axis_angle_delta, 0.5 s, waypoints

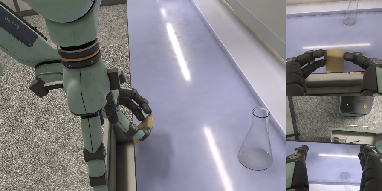R 582 -310 207, 0 0 -100, 0 100 0, 152, tips 0 -92 177, 15 90 178, -15 90 178. L 664 -82 68, 71 0 -71, 0 -100 0, 51, tips 0 37 162, 15 -36 162, -15 -36 162. Camera 670 -721 578, -1 84 -55, 99 -6 -11

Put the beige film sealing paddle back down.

right position: 0.0 0.0 -0.1
left position: 0.4 0.2 0.3; rotation: 0.50 0.49 -0.72 0.8; gripper: 3.6; thumb: 0.0 -1.2 -0.5; index: 0.0 0.8 -0.2; middle: 0.0 0.9 -0.3
